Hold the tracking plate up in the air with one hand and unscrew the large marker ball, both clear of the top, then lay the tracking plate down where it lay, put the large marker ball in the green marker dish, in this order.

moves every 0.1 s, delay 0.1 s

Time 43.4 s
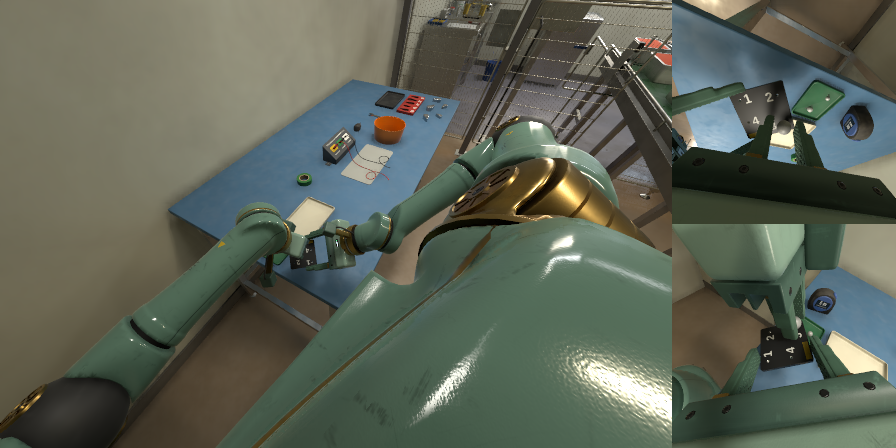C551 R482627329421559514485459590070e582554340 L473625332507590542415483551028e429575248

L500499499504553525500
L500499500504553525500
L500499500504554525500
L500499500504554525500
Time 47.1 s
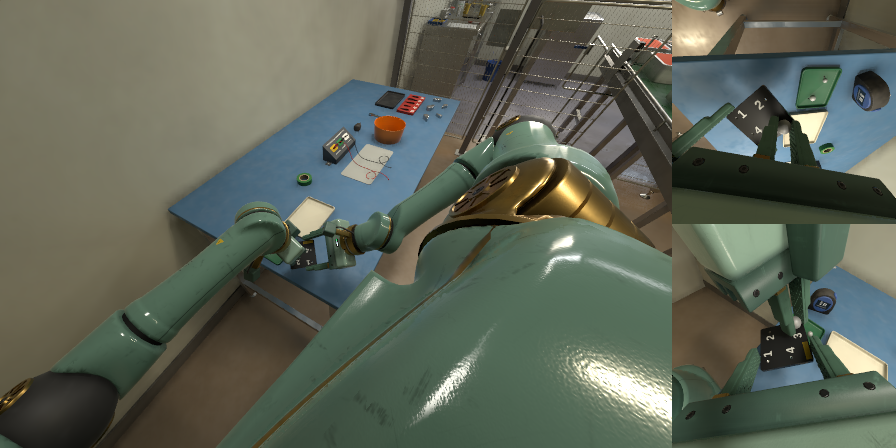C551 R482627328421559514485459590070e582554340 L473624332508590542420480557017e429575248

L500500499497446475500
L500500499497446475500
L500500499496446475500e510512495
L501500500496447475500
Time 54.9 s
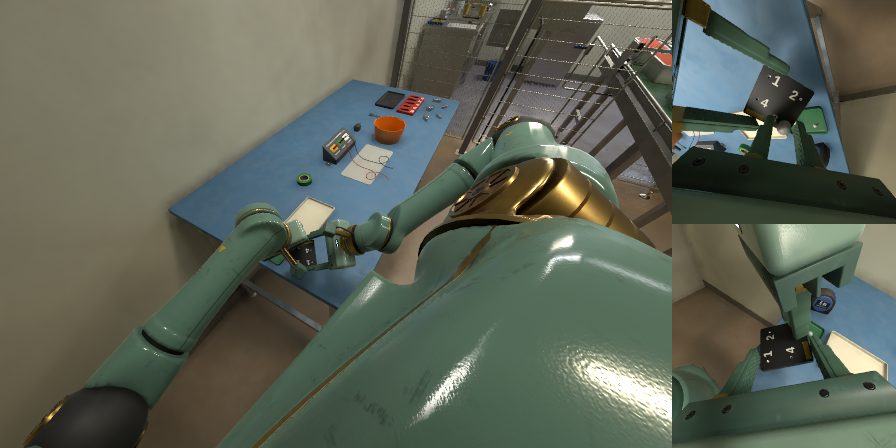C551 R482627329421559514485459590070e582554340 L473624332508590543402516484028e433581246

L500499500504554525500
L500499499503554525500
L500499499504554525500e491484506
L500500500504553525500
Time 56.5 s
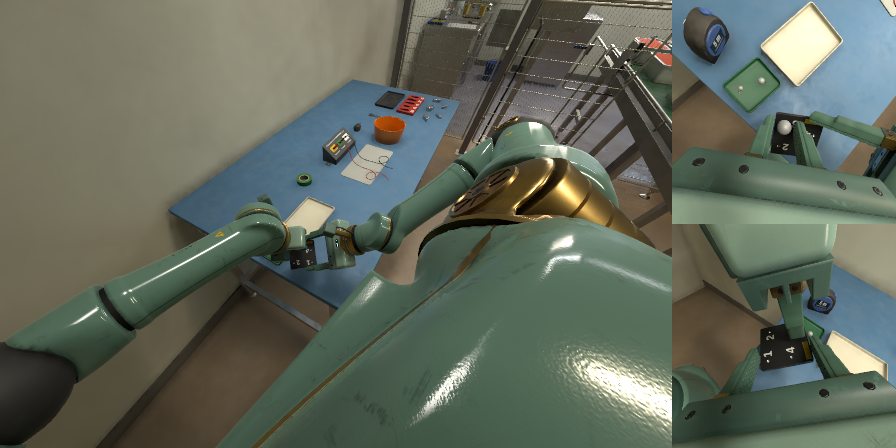C551 R482627329421559514485459590070e582555340 L473624332508590543600494494028e425562252

L500499500504550524500
L500500499502532515500
L500500500501512505472
hold
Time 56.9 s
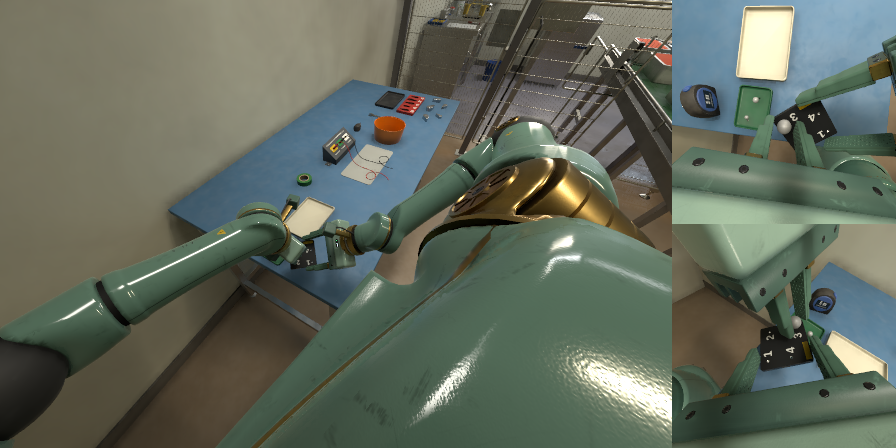C551 R482627329421559514485459590070e582555340 L473625332507590542578521441028e425559253

hold
L500499499
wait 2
L500499500498478490500
L500499500496456479500
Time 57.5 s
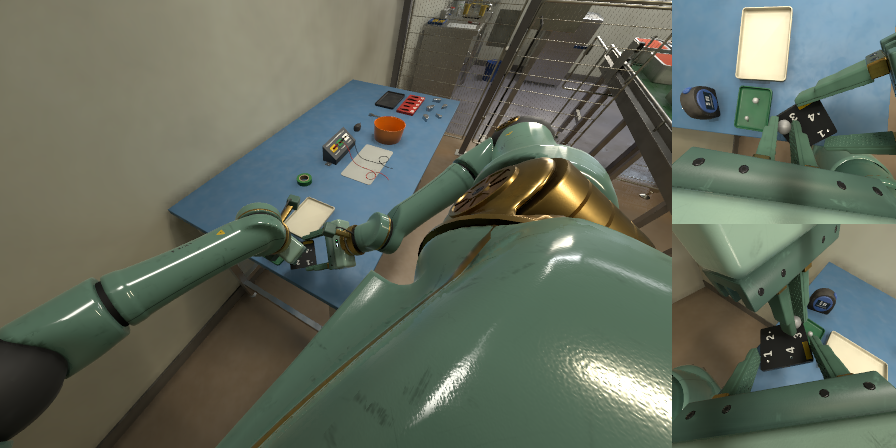C551 R482627329421559514485459590070e582555340 L473625332508590543578521441017e425559253

L500500500496447475500
L500500499496447475500
L500499499496447475500e500506498
L500499499496447475500
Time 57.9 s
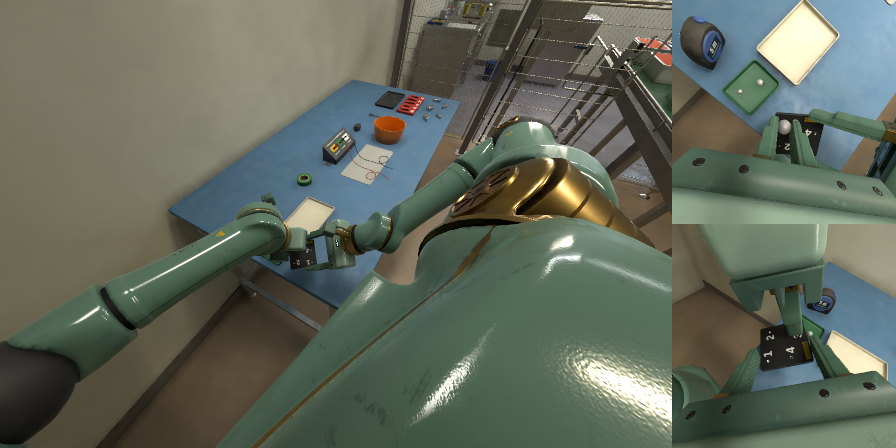C551 R482627329421559514485459590070e582554340 L473624332508590542599489506017e425563252

L500499500496446475500
L500500499496446475500
L500500499496446474500
L500499499496447474500
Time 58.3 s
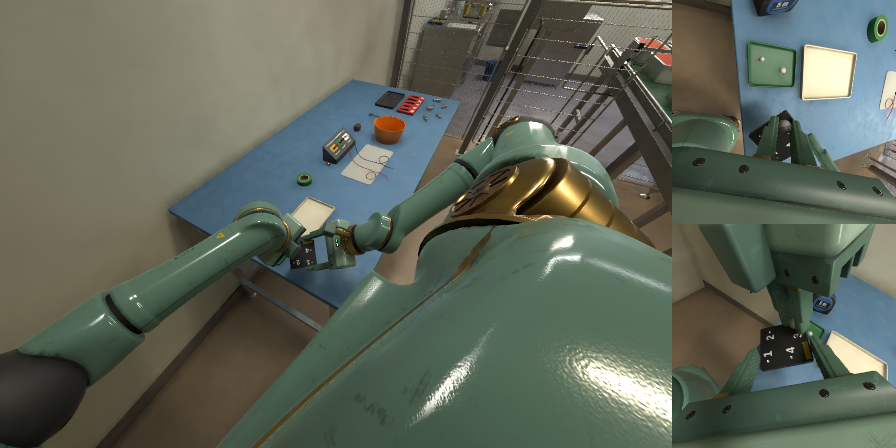C551 R482627329421559514485459590070e582554340 L473624332507590542556461573017e426566251

L500499500496447475500
L501500500496446475500
L501500499496446475500
L500500499496447475500e503510496
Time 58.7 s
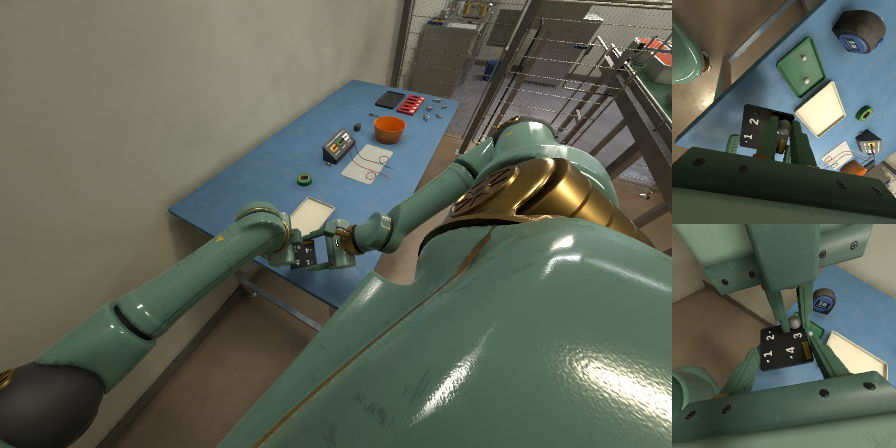C551 R482627329421559514485459590070e582554340 L473624332507590542462463585017e428572249

L500499499496447475500
L500499499496446475500
L501500499496446475500
L501500499496447475500
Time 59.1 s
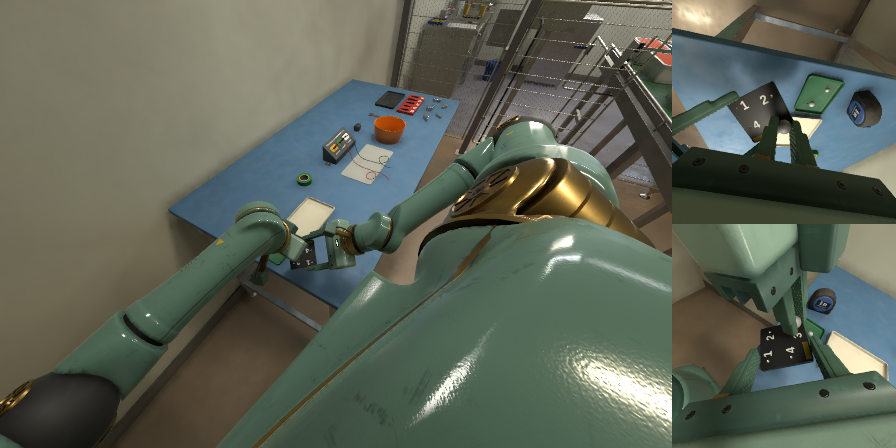C551 R482627328421559514485459590070e582554340 L473624332507590542405493531017e431577247

L500500500497447475500
L500500500497446475500
L500499499496446475500e510512495
L501500499496450476500
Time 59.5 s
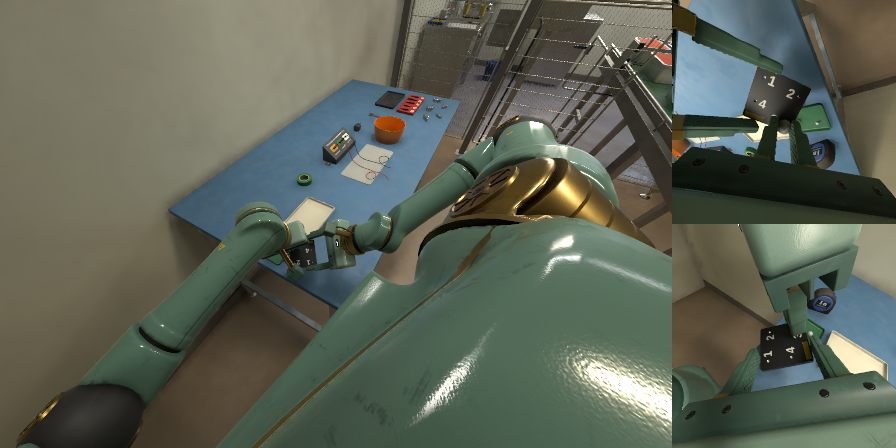C551 R482627329421559514485459590070e582554340 L473624332507590542410524464017e434582245

L501500499498468485500
L500500499499488494511
hold
hold
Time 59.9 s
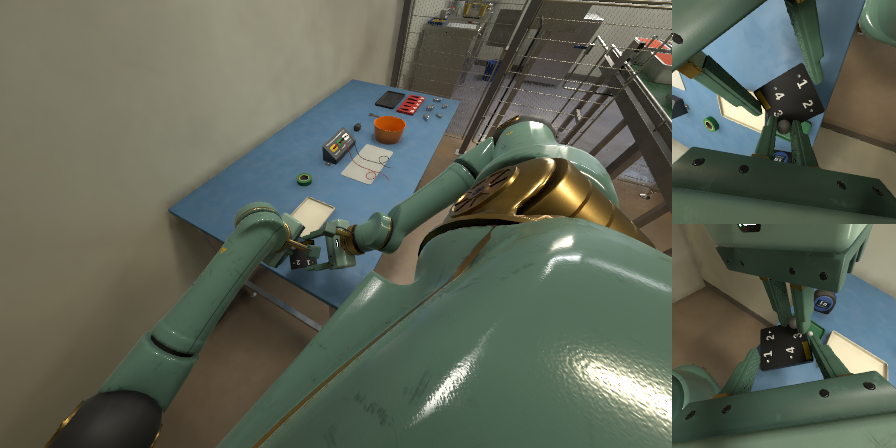C551 R482627329421559514485459590070e582554340 L473624332508590542445539426028e437585244

hold
L501499500501504502500
L501499500502522510500
L500499500503542520500
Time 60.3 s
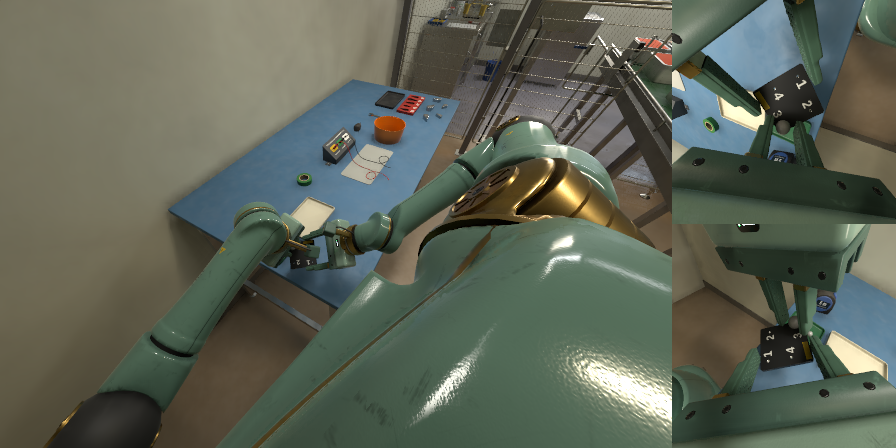C551 R482627329421559514485459590070e582554340 L473624332508590542440538430028e436584244

L499499500504551524500
L500499500504553525500
L500500499504554525500
L500500499504554525500
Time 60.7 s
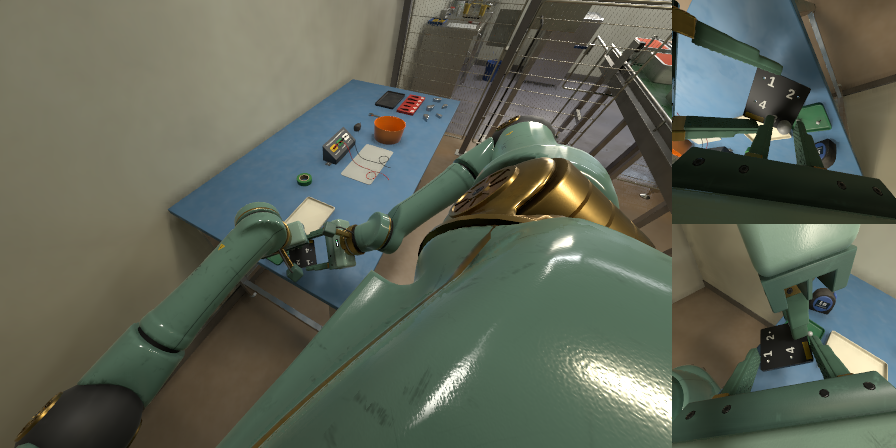C551 R482627329421559514485459590070e582554340 L473624332507590543402515484028e433580246

L499499500504554525500
L500499500504554525500
L500499500504553525500e492484506
L500499499504553525500
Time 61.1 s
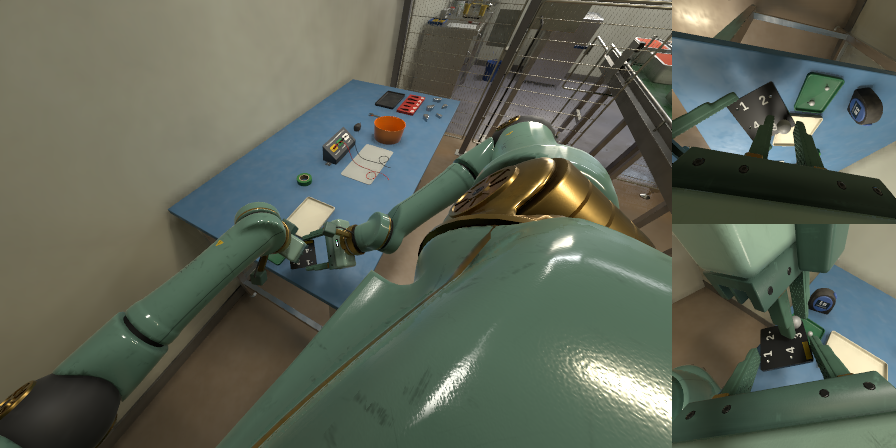C551 R482627329421559514485459590070e582554340 L473624332508590543422479559028e429575248

L500499499504553525500
L500499500504554525500
L500500500504554525500
L500499500504553526500
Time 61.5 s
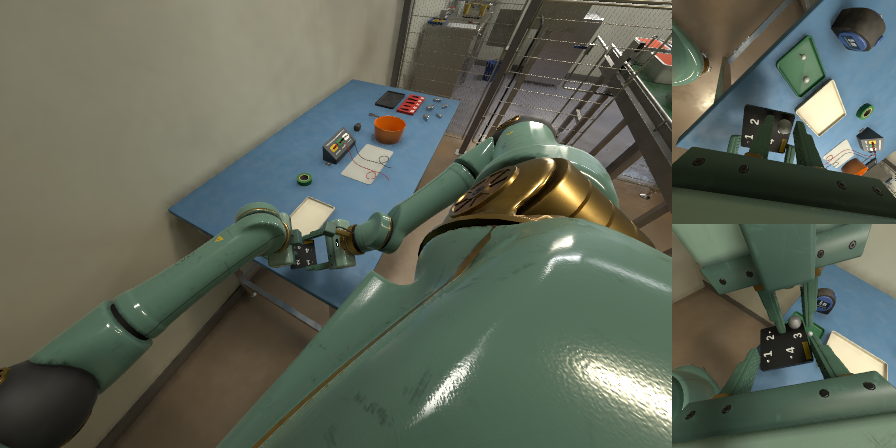C551 R482627329421559514485459590070e582554340 L473624332508590543507457590028e426568250

L500499499504553526500
L500499499504554525500
L500499500504554525500
L500500500504554525500
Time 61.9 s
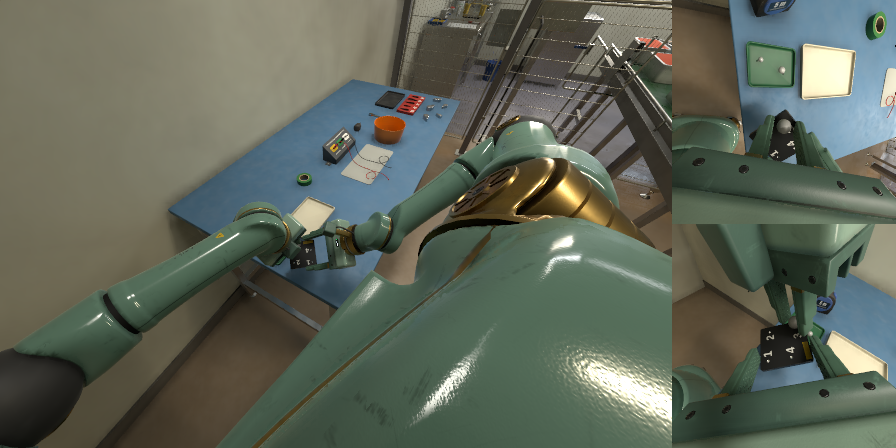C551 R482627329421559514485459590070e582554340 L473624332508590542581469550028e425563252

L500500500504554525500
L500499500504553525500
L500499499504553525500
L501499499504550523500
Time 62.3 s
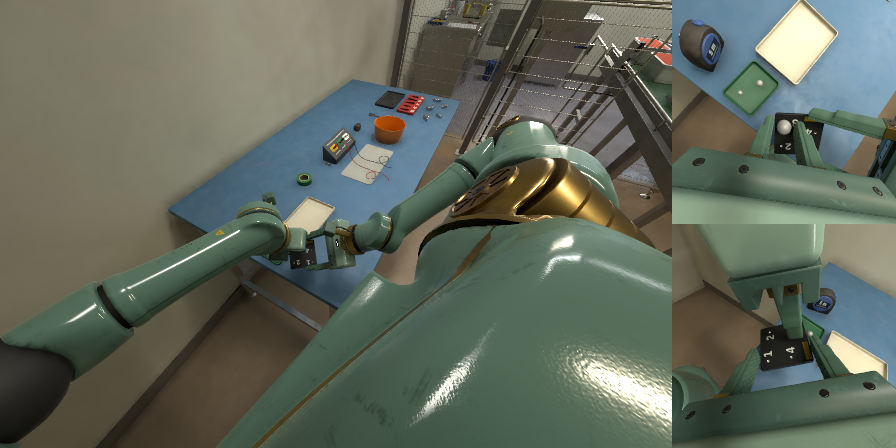C551 R482627329421559514485459590070e582554340 L473624332508590543597504475028e425560253

L500500500502532515500
L500499500501512506472
hold
hold
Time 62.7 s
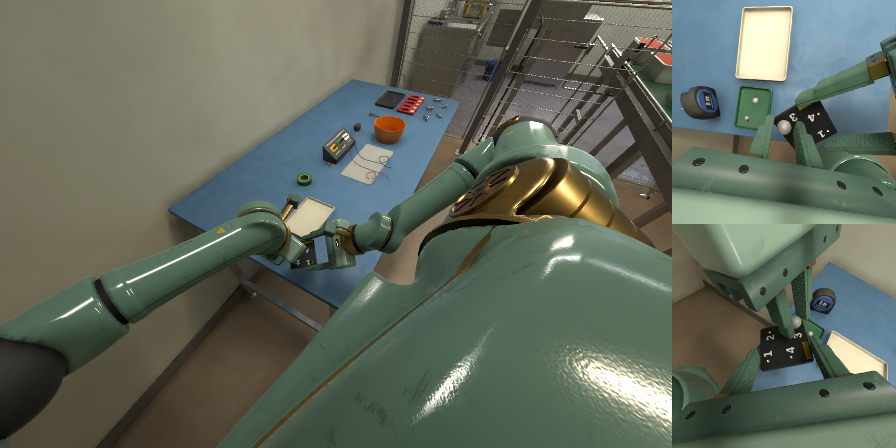C551 R482627329421559514485459590070e582554340 L473624332508590542578521441018e425558253

hold
hold
hold
L500500499498478489500
L500500499497457479500
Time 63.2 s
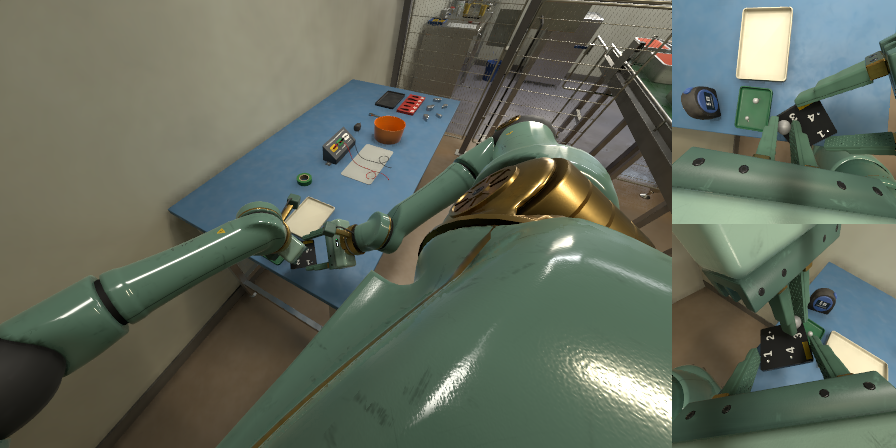C551 R482627329421559514485459590070e582554340 L473624332507590543580520444017e425558253

L500500499496447475500
L500499499496447475500
L500499499496447474500e501506498
L500500499496447475500
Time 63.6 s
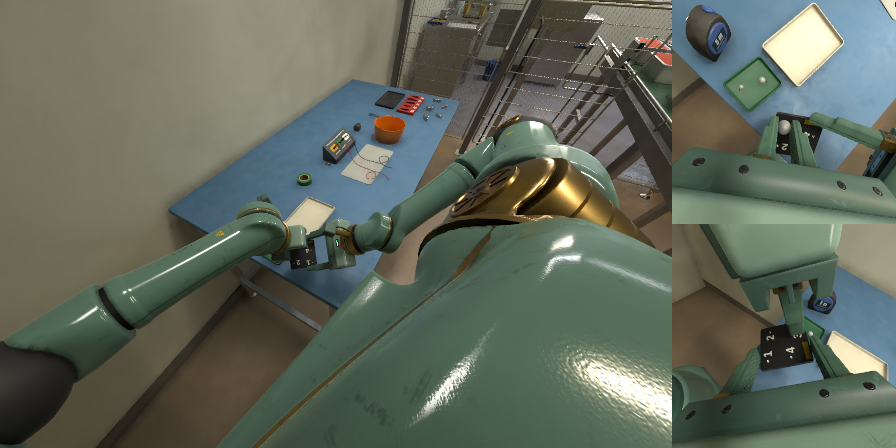C551 R482627328421559514485459590070e582554340 L473624332508590543597484516017e425562252

L501500499496446475500
L501500499496446475500
L501499500496447474500
L500499500496447474500
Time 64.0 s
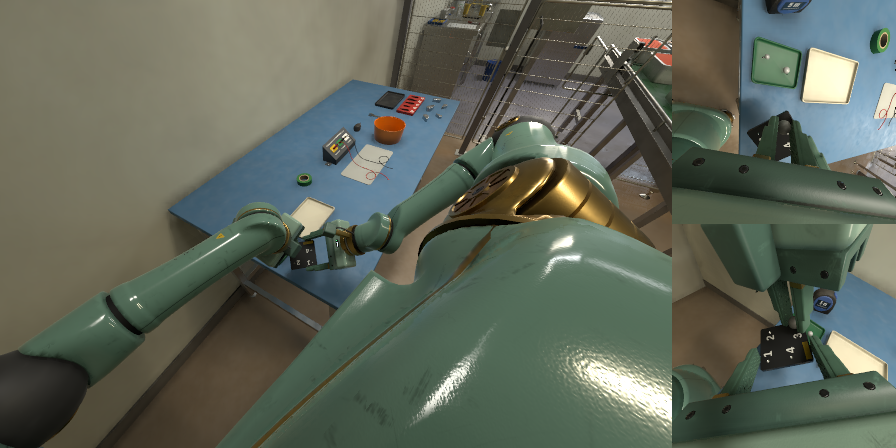C551 R482627329421559514485459590070e582554340 L473625332507590542547460579017e426566251

L501499499496446475500
L501499499497446475500
L501500500497446475500
L501500500497447475500
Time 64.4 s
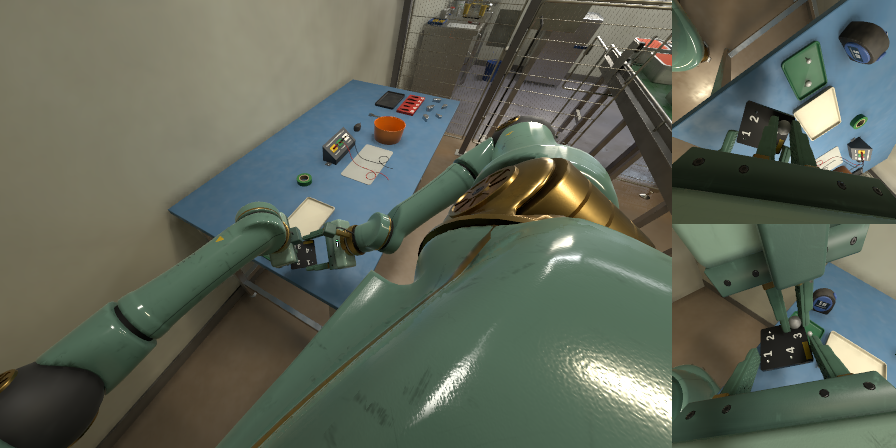C551 R482627329421559514485458590070e582554340 L473624332507590542462463585017e427571249

L500499500497447475500e503510497
L500499499497446475500
L501500499496446475500
L501500500496446475500
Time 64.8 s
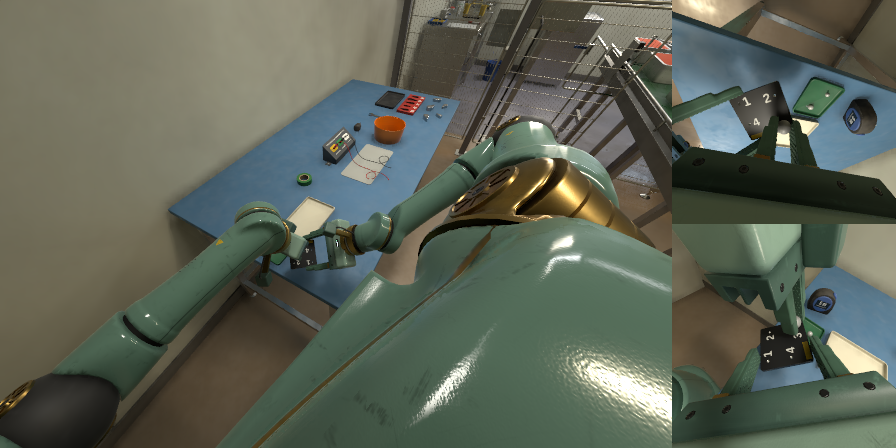C551 R482627329421559514485459590070e582554340 L473624332507590542402498522017e430576247

L501500500497447475500
L500500500497447475500
L500500500496446475500
L500500499496449476500
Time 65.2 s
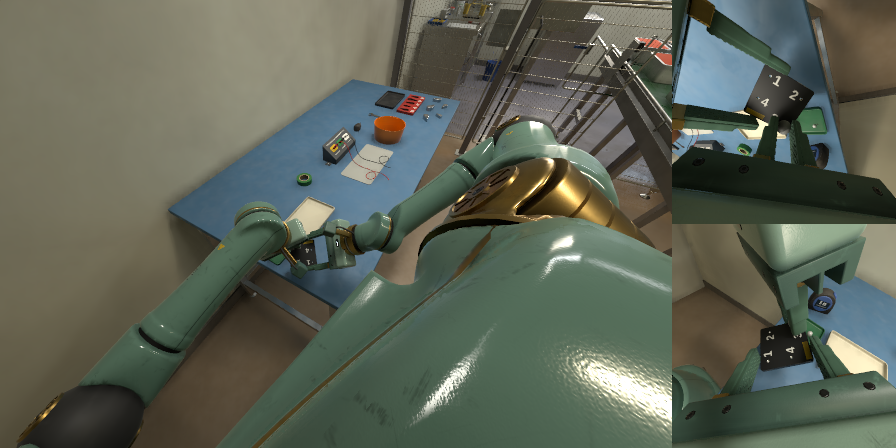C551 R482627329421559514485459590070e582554340 L473624332508590542415528455017e433581246

L500500499498468485500e506506497
L500500500500488495511
hold
L500500499500504502500
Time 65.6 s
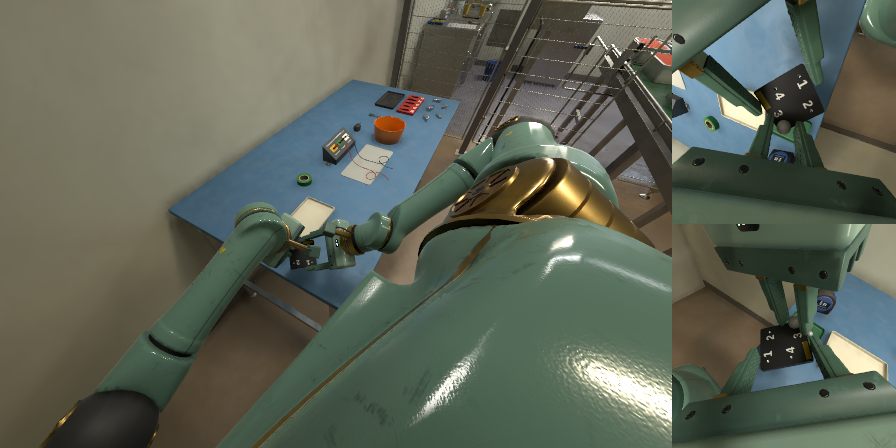C551 R482627329421559514485459590070e582555340 L473624332507590543445539426028e436584244

L500499499501523510500
L500499500503542519500
L500500500504551524500
L500500500504553525500
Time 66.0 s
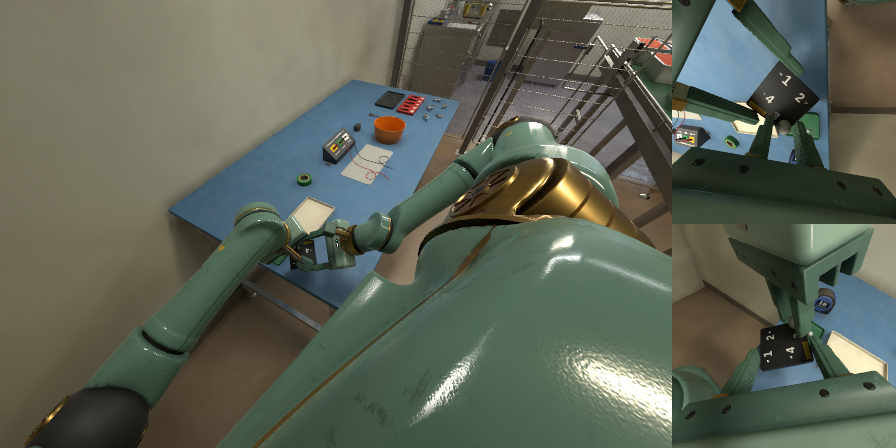C551 R482627329421559514485459590070e582555340 L473624332508590543414528457028e434582245

L500499500504554525500
L500499499504554525500
L500499499504554525500
L500499500504554525500
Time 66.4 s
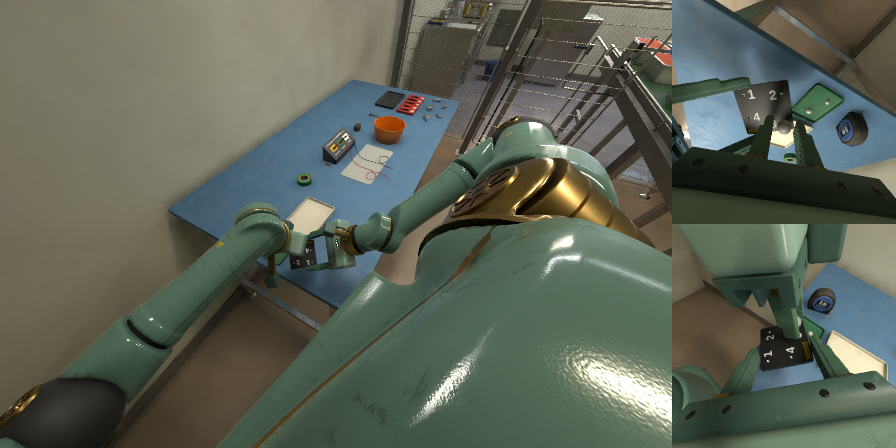C551 R482627329421559514485459590070e582555340 L473624332508590543406493533028e430577247

L500500500504554525500
L500500500504553526500
L500499499504553526500
L500499499504554525500
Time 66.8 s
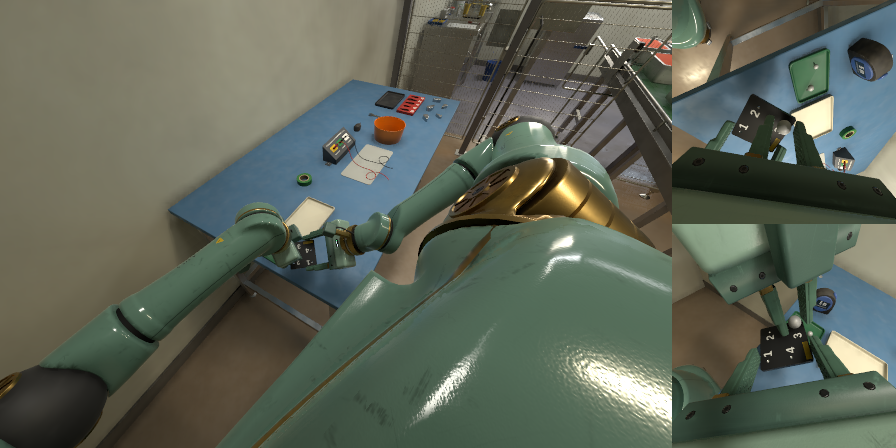C551 R482627329421559514485459590070e582555340 L473624332507590543465462586028e427572249

L500499500504554525500
L500499500504553525500
L500499500504553525500
L500499499504554525500
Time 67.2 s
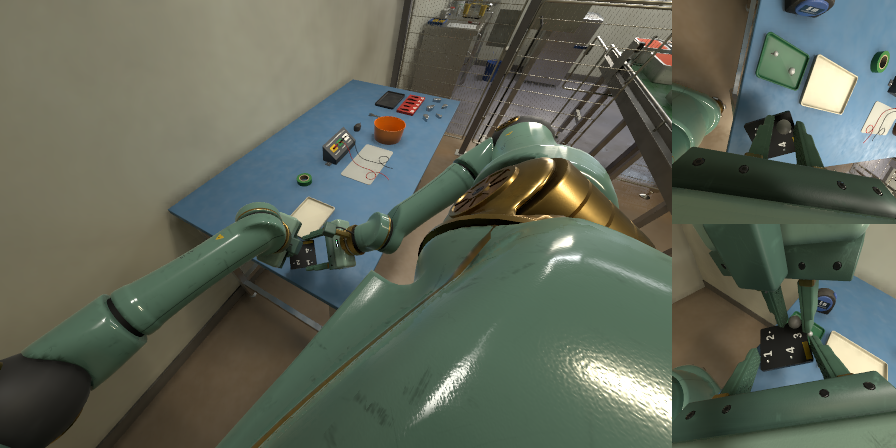C551 R482627329421559514485459590070e582555340 L473624332508590543548459578028e426567250

L500499499504554525500
L500500499504553525500
L500500500504553525500
L500499500504554525500
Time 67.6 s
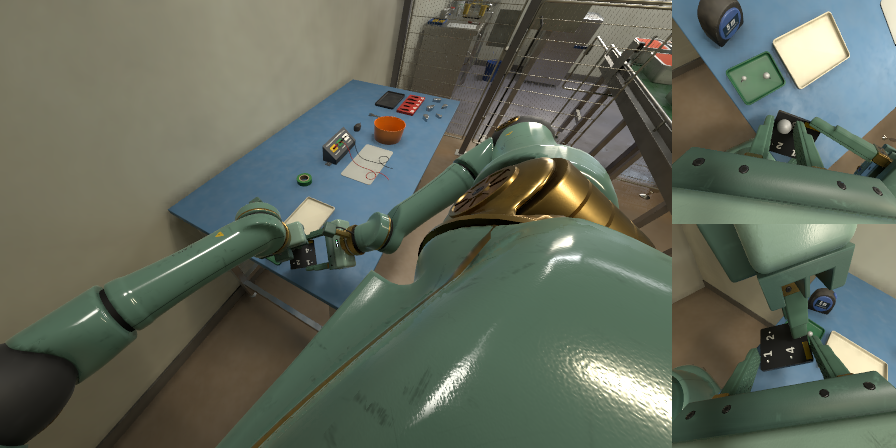C551 R482627329421559514485459590070e582555340 L473624332508590542599489504028e425562252

L500499500504554525500
L500499500504550524500
L500500499503532515500
L500499499501512505472
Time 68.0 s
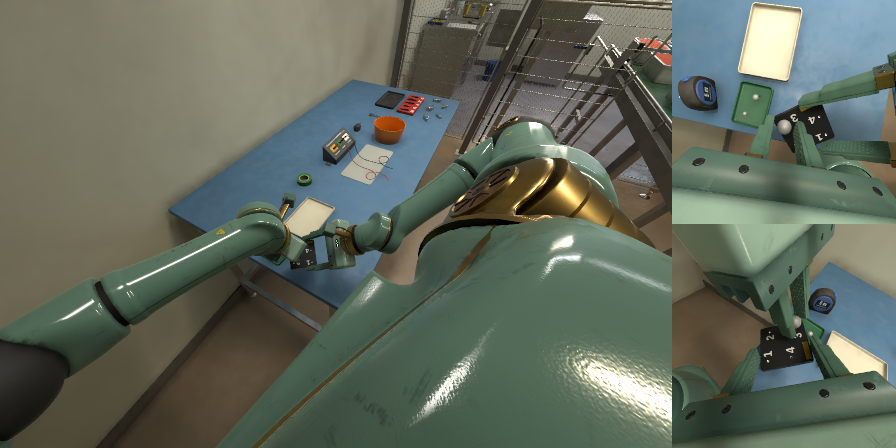C551 R482627329421559514485459590070e582554340 L473624332507590543581519445028e425559253

hold
hold
L500500500
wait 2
L500499500498478490500
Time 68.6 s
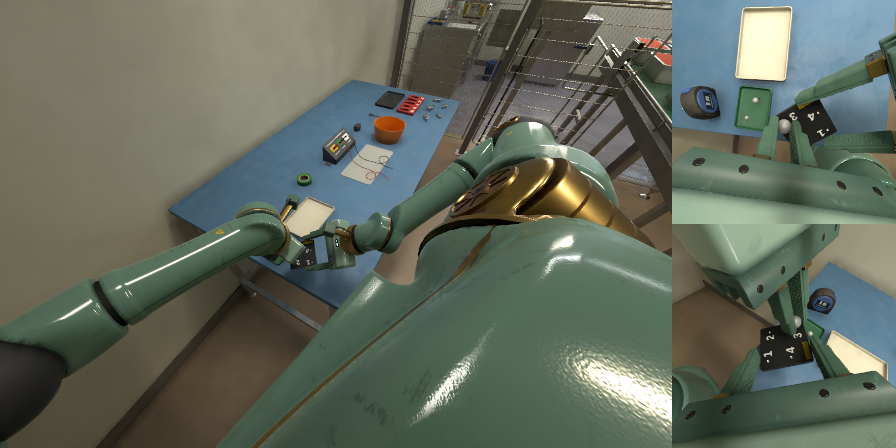C551 R482627329421559514485459590070e582555340 L473624332508590542578521441017e424559253

L500499500497456480500e501503500
L500499500496447475500
L500500499496447475500
L500500499496447475500
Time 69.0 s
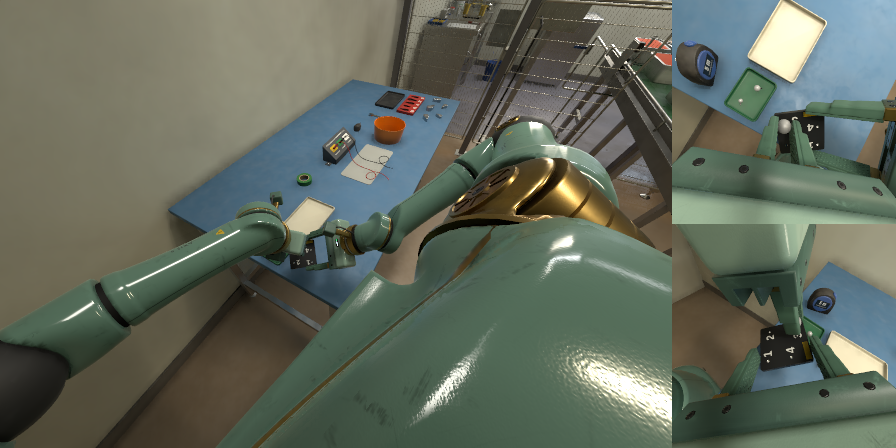C551 R482627329421559514486459590070e582554340 L473624332508590542599498487017e425560252

L500499499496447475500
L500499500496446475500
L500499500496446475500
L500499499496446474500
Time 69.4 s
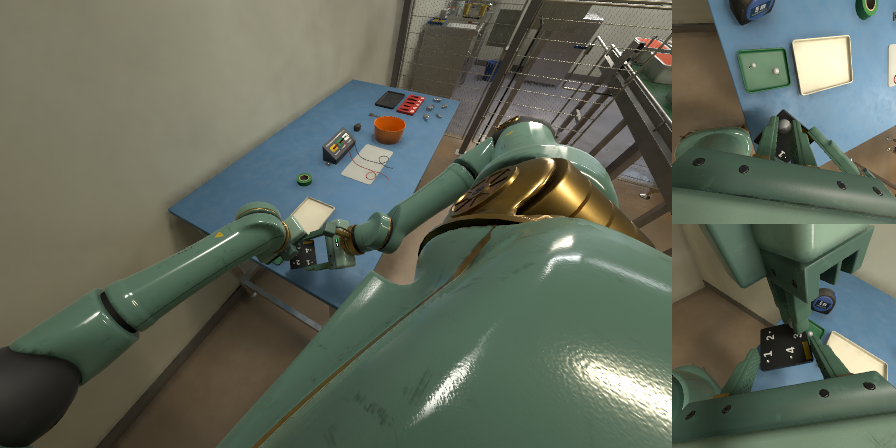C551 R482627329421559514485459590070e582554340 L473624332507590542565463567017e425566251

L500499499496447474500
L500499499496447475500
L500499499496446475500e503508498
L500499499496446475500
